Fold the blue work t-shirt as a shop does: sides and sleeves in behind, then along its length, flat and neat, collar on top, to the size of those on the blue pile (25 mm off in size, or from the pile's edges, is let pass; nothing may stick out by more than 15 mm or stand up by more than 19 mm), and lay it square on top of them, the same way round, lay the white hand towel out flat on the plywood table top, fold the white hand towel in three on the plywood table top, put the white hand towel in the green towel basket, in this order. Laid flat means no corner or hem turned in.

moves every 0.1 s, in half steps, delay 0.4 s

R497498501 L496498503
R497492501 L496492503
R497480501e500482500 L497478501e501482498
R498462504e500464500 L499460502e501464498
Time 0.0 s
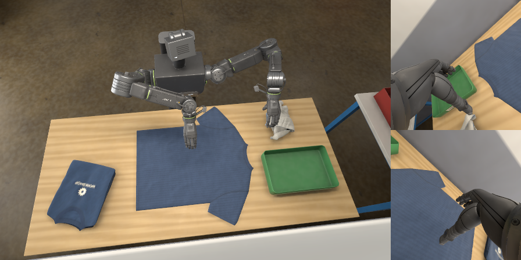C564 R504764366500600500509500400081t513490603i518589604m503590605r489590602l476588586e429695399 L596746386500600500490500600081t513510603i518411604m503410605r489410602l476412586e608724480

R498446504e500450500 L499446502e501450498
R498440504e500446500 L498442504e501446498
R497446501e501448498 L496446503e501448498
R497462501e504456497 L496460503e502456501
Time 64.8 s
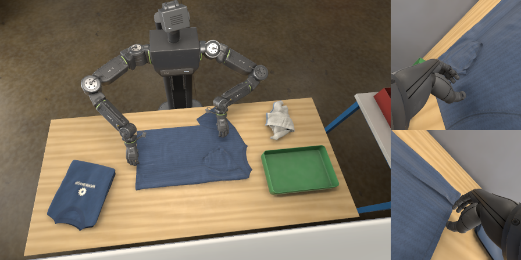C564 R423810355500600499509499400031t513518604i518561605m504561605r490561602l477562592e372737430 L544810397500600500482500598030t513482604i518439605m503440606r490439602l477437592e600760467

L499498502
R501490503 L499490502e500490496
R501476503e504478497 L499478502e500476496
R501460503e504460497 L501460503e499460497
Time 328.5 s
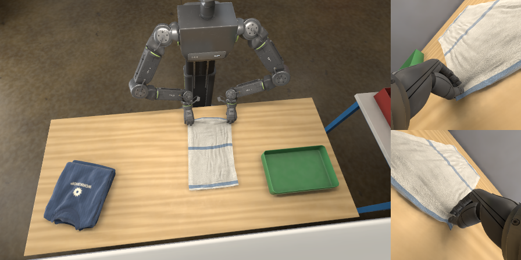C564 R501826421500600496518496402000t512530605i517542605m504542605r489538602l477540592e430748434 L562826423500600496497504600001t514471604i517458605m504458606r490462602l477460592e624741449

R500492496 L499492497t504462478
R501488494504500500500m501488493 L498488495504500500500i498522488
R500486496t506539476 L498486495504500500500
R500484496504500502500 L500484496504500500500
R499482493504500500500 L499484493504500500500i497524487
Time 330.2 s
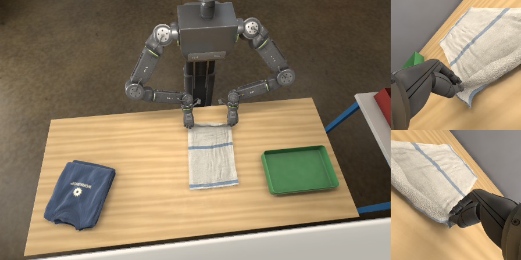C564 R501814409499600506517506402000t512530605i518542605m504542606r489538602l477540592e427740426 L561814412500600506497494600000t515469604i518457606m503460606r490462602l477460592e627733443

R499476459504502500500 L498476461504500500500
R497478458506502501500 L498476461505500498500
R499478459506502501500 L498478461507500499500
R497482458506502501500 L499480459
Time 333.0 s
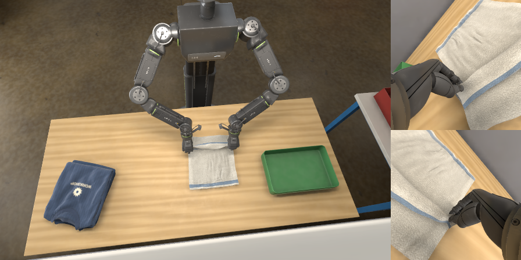C564 R499820372498599517510517402000t512530605i518542605m504542605r489538602l477540592e437735415 L559820376499598517497483598000t515469604i518457606m503460606r490462602l477460592e612731426

L499500502
hold
hold
R499500497 L499498497
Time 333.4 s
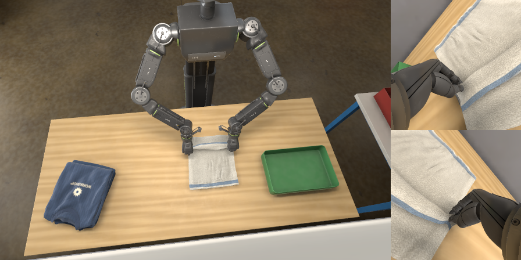C564 R499822371498599517510517402000t512531605i518542605m504542606r489538602l477540592e438736415 L559822375499598517497483598000t515469604i518457606m503460606r490462602l477460592e611732426

R500500491502500501500 L500500491503500499500e489492487
R499500484 L499500488
R500500482504500500500 L500500487504500500500
R500500482 L498500487504500500500
R499498484504500500500 L499498488
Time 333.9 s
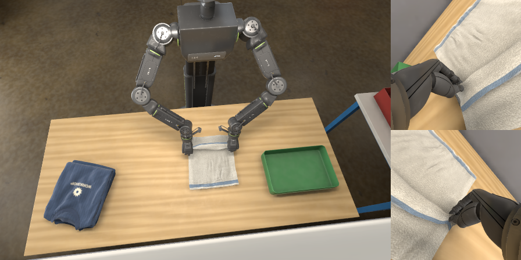C564 R499822370498599517510517402000t512531605i518542605m504542606r489538602l477540592e439736415 L559822374499598518497482598000t515469604i518457606m503460606r490462602l477460592e610732426

L500498491
hold
hold
hold
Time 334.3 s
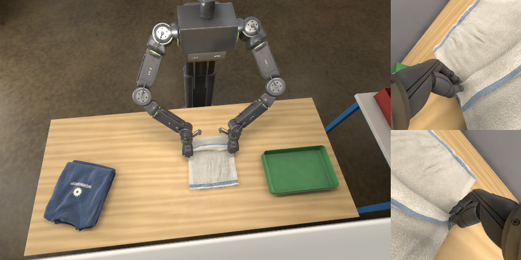C564 R499823367498598520510520402000t512531605i518542605m504542606r489538602l477540592e441736413 L559823372499598520497480598000t515469604i518457606m503460606r490462602l477460592e608731424

hold
R500498500496502500500t505535481i498483491m500492495r500503501l499503501e502498496 L499498502496500500500t502468482i497520490m501509494r499497501l498497501
R500496500491502500500t502513495i500502500m499509500r498515503l496514503 L500496500491500500500t499489495i499499499m500491500r499487502l497488502
R501494498487502500500t500484501i500522502m500527501r498531502l499525502 L500494500488500501500t498518501i500477501m500473501r497467502l498472501
R501494498485502499500t500472500i500530500m500529500r500530500l501531498 L498492499487500500500t498529501i499472500m500465500r498466500l501469499
R501494498485502499500t501467500i499526499m501521500r501521498l503522497 L498494499487500500500t498533501i499476499m501473498r501478498l501478498
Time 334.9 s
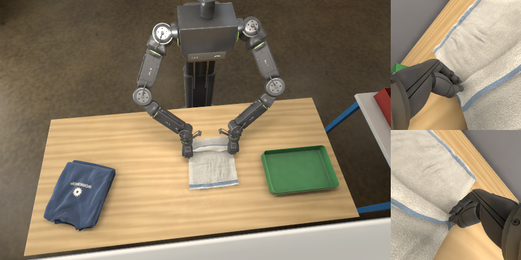C564 R499823366498598520510520403000t512531605i518542605m504542606r489538602l477540592e441735413 L559823371499598520497480598000t515469604i518457606m503460606r490462602l477460592e608731423

R498494499485502499500t500482499i499516498m501512499r502511498 L500494500485500499500t499518499i499485498m500487498r503490497l502488497
R498494499485502499500t500494499i500506499l501505498 L500494500485500499500t500505499i500494499m500497499l502495498
R500494500485502499500 L501494498485500499500
R501494498487504500500 L501494498486500501500
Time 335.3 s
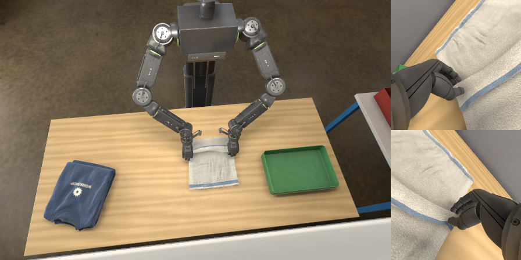C564 R499822366499599513508513401040t512514605i518566607m502568606r488569604l475569593e440736414 L559822371500599514497486599042t513487605i518434607m503431607r487429604l475431593e609732425

R501494498487504500500l500503499 L501494498486500501500
R500494500488502498500 L500496500487500500500
R501496503488502498500 L499496502487500500500
R500496504488502498500 L498496504487500500500
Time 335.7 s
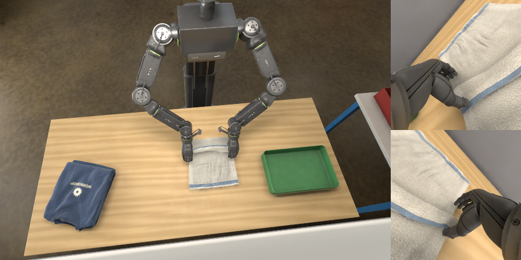C564 R499821365499600503507504400060t513503604i518576605m503576606r489576602l477574592e439737415 L559821370500600504497496600060t513497604i518425605m503424605r490424602l478426592e610733427

R500496504487502500500 L500496504487500500500
R500496504487500500500 L500496504487500500500
R501496503487500500500 L500496504488500501500e500504504
R500498504489502499500 L500496504489500499500
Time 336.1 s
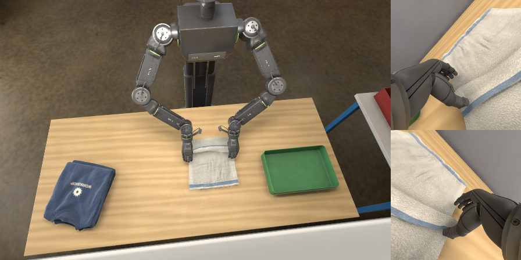C564 R499820364500600497506497400060t513503604i518576605m503576606r489576602l477577591e438739417 L559820369500600498497502600060t513497604i518425605m503424605r490424602l478426592e611735429

R498496504489502499500 L501496503489500499500
hold
R499498502 L499498502496500500500
R501500503497500501500 L499498502
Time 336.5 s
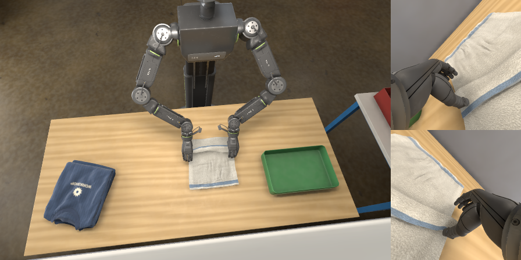C564 R499820364500599489505489401060t513503604i518576605m503576606r489576602l477577591e438740419 L559820369500599489497511599060t513497604i518425605m503424605r490424602l478426592e612736430

hold
hold
R499498502
hold
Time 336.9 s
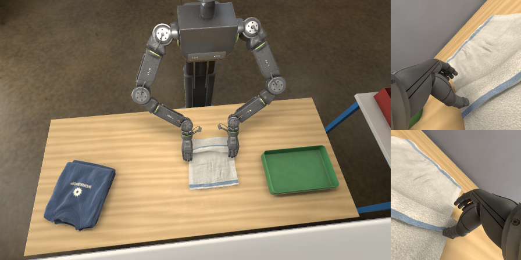C564 R499820364501599486504486401060t513503604i518576605m503576606r489576602l477577591e437741419 L559820369500599486497514599060t513497604i518425605m503424605r490424602l478426592e612736431

hold
hold
R499498502
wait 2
R500502504 L501504503
R502508505 L500510504
R502512508 L499514506
R503514506 L497514505
